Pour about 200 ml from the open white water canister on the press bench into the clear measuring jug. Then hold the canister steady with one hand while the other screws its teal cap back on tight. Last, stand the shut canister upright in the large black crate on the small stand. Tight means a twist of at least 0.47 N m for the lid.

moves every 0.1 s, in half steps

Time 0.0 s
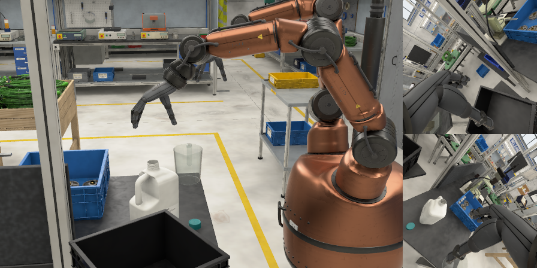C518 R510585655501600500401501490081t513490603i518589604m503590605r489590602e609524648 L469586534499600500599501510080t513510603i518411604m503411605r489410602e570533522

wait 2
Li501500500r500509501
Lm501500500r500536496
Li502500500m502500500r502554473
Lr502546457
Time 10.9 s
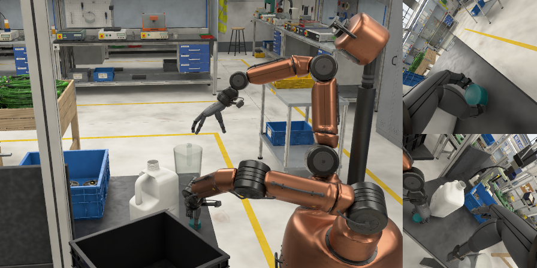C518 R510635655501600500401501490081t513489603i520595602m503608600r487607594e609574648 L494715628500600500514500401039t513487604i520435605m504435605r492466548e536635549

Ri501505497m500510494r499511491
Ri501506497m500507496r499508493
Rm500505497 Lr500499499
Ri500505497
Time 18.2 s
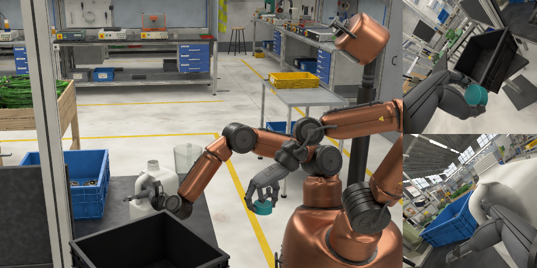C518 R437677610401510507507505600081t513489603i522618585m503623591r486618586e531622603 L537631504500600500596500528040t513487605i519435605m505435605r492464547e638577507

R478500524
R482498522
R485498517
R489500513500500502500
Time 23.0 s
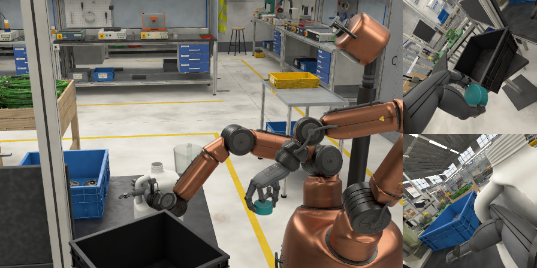C518 R433677614401509507508504600081t513489603i522618585m503623591r486618586e530625606 L538631504500600500596500528039t513487605i520435605m505435605r492464547e638577507

hold
Ri499495504m500495503r501494505
Ri498491508m500488509r502489509
Ri498492507m500488509r502489509
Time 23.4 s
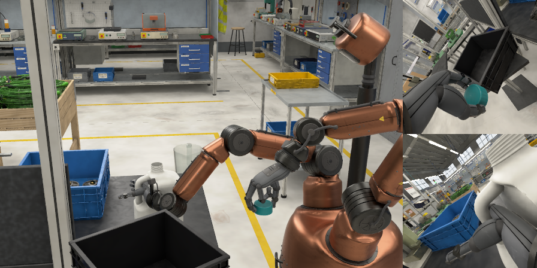C518 R433677614401509508508505600081t513489603i520612590m503616597r487611592e530625606 L538631504500600500596500528039t513487605i520435605m505435605r492464547e638577507

Ri498489508m500487508r501488508
Ri500488507m499487507r499487507
Ri502488507m498486506r495487506
Ri504487506m499486505r496486505
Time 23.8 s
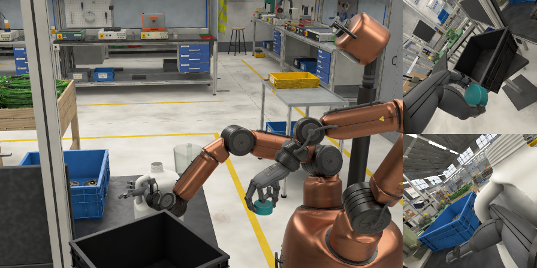C518 R433677614401509508509504600081t513489603i521598599m502600606r485596601e530625606 L538631504500600500596500528039t513487605i520435605m505435605r492464547e638577507

Ri503487505m500486504r498486504
Ri501487504m501486503r501486503
Ri499487503m501486502r502486502
Ri499487502m500486501r502486501
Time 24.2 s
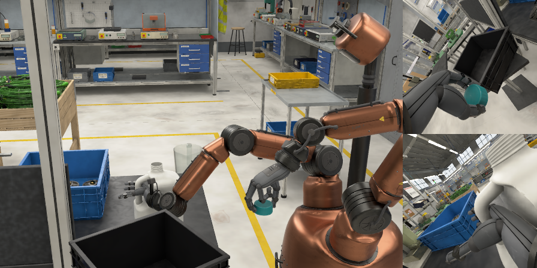C518 R433677614401510508509505599081t513490603i522583604m503583609r485578604e530625606 L538631503500600500596500528039t513487605i520435605m505435605r492464547e638577507

Ri499487502m500486501r502486501
Ri499487501m500486500r502487500
R496502504502494502500i499487500m501486499r502487499
R498502502502488502500i498487499m501486498r502487498
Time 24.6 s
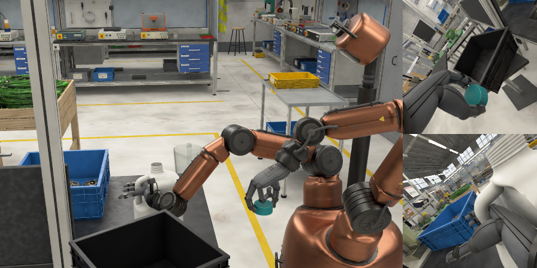C518 R433677614401510508508504600064t513490603i521567605m503566609r488563604e530625606 L538631503500600500596500528039t513487605i520435605m505435605r492464547e638577507

R498502498500480502500i498487498m501486497r501487497
R500500496500474502500i498487497m500487496r501487496 Lt504467489
R501500492500466502500i498488497m500487495r501488496
R503502490500462502500i499488496m500488495r502488495
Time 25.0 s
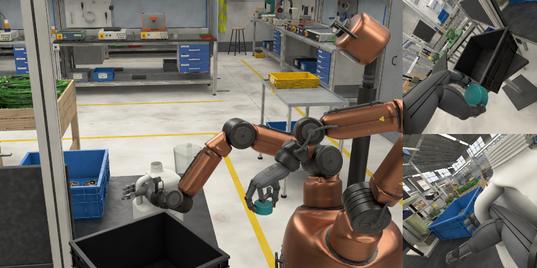C518 R434677612401511491491504600049t513490603i518552602m503550604r489549600e531620608 L538631504500600500596500527040t513488604i520435605m505435605r492464547e638577507

R503502488500460502500
R505502488500460502500
R507500487500460504500
R507500487500460502500
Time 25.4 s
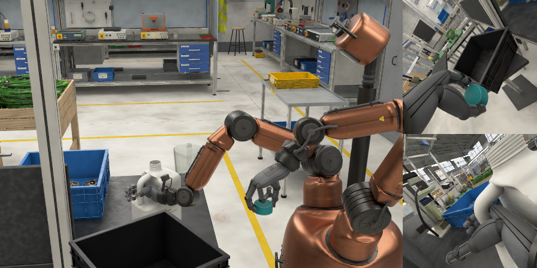C518 R437677609406511467467504594043t513489603i518546600m503544602r490544598e533615613 L538631504500600500596500528039t514488604i520435605m505435605r492464547e638577507

R509502485498460502500
R509500487498460502500
R511500487498458502500
R511500489500458502500m501489492
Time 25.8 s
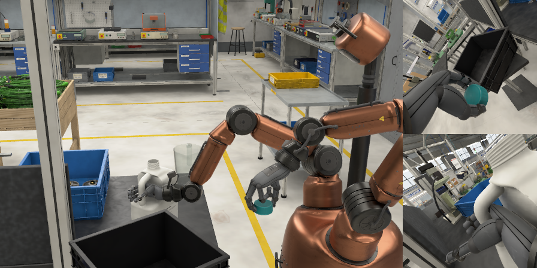C518 R440677606417510445445504583043t513489603i518546600m503544602r490543598e534612620 L538631504500600500596500528039t514488604i520435605m505435605r492464547e638577507

R513502489500460502500i500497498r500496498
R513502489498460502500i500496498m501490492
R513500491498460502500m500492492r501495497e503502536
R515500491498462500500i499497499m499492491
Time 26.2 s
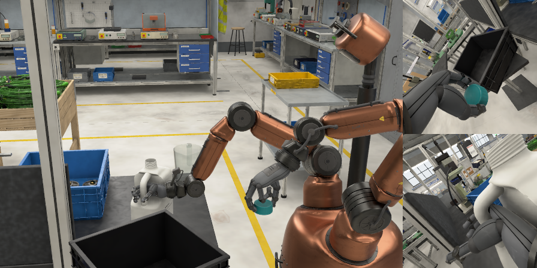C518 R443677604434510426426504567035t513489603i518543598m504531591r490541596e535611627 L538631504500600500596500528039t514488604i520435605m505435605r492464547e638577507

R513502491498464500500m499492491r501495497
R511502493498472502500i499497499m499494491
R498500500500502500500i500496498m500497494r500495497
R494500500i500495497m501500497r501496497
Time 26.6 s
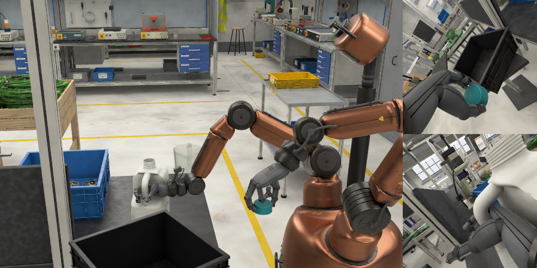C518 R444677603439511422422504562030t513490603i518540597m504525582r490536593e535611631 L537631504500600500596500528039t514488604i520435605m505435605r492464547e638577507

Ri500496497m502505500r501495496
Rm501504500r501495496
Rm500503498r501495495
Rr501495496
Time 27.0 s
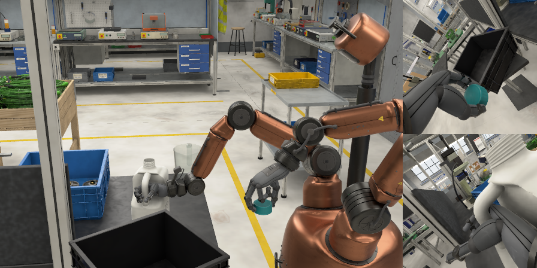C518 R444677604439511421421504561031t513489603i518537594m505529581r492531588e535611631 L537631504500600500596500528039t514488604i520435605m505435605r492464547e638577507

R506498496500492500500m500500499r501495496
R513496489498482500500r500496496 Lt502467490
R513496489498482500500r501496495
R509498489498486500500
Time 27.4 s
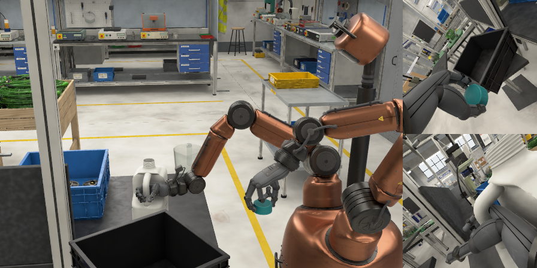C518 R447677603447510416416504554031t513489603i518537594m505529580r492528585e536611633 L537631504500600500596500527040t514488604i520435605m505435605r492464547e638577507

hold
R502498494r500497498
R500498496500496500500
Rr500497497
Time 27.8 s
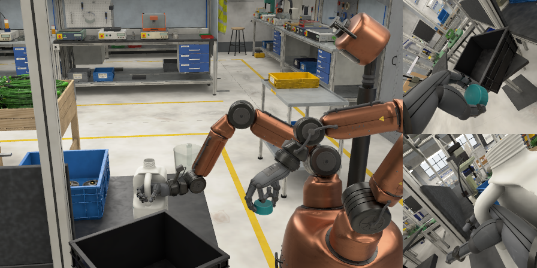C518 R448677602448510415415504553031t513489603i518537594m505529580r492526583e536611634 L538631504500600500596500528040t513488604i520435605m505435605r492464547e638577507

Rr501497496
Rr501496495
R502500494498498500500r501496495
R507500493498502500500r500496495
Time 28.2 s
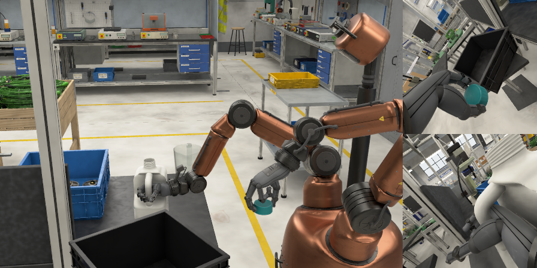C518 R448677602447510416415505553031t513489603i518537594m505529580r493523579e536611633 L538631504500600500596500528040t513488604i520435605m505435605r492464547e638577507

R519498492498508502500r500497495
R533498489498516502500
R548498492498524500500
R556496499500532500500e512474471
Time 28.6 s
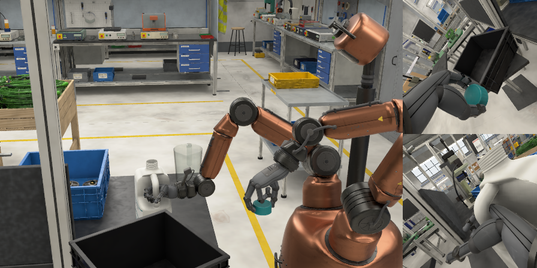C518 R455677601436509424424505564031t513489603i518537594m505529580r493521575e537608631 L537631504500600500596500528040t513488604i520435605m505435605r492464547e638577507

R557498509500534500500e512476469
R555500514500536500500
R552500518500536498500
R539498515500526498500
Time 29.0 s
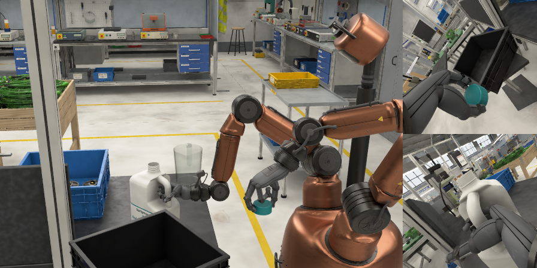C518 R464676604420509441441505580031t513489603i518537594m505529580r493521576e539604626 L537631504500600500596500527040t513488604i520435605m505435605r492464547e638577507

R521498510500514500500
hold
hold
R502498500500500500500
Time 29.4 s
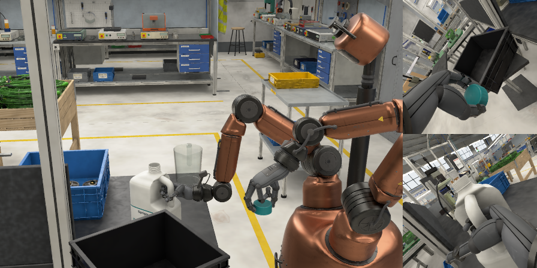C518 R465676605418508443443504582031t513489603i518537594m505529580r493521575e540603625 L537631504500600500596500528040t513488604i520435605m505435605r492464547e638577507

hold
hold
Lt501467490
hold
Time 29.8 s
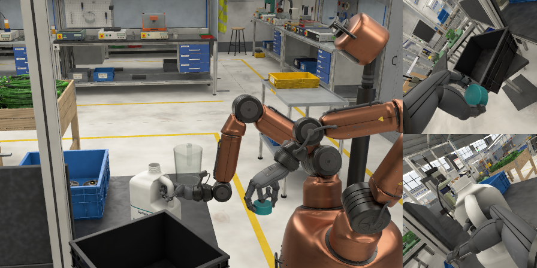C518 R465676605418508443443504582031t513489603i518537594m505529580r493521575e540603625 L537631504500600500596500528040t513488604i520435605m505435605r492464547e638577507

R504500502
R513500509502510498500
R526500518504518496500
R536500525502526498500
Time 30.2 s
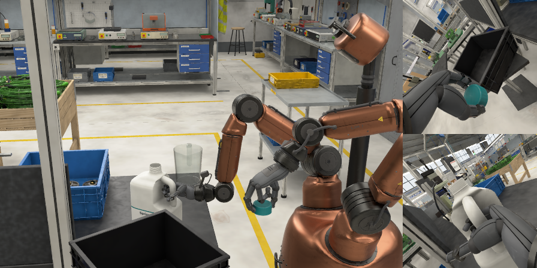C518 R468676607414509449450504586031t513489603i518537594m505529580r493521576e540603624 L537631504500600500596500528039t512488604i520435605m505435605r492464547e638577507

R541498531500532498500
R539498533500536498500
R537498533502536498500
R529498532502536498500
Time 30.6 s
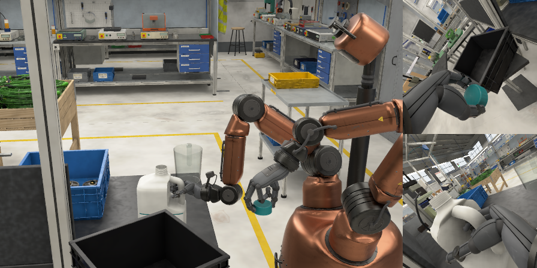C518 R474676614405510471472504596031t513489603i518537594m505529580r493521576e541602622 L537631504500600500596500528039t512487604i520435605m505435605r492464547e638577507

R522496528500536498500
R514496521500536500500i500499500
R507494517502536500500
R501492514502536498500t500502501
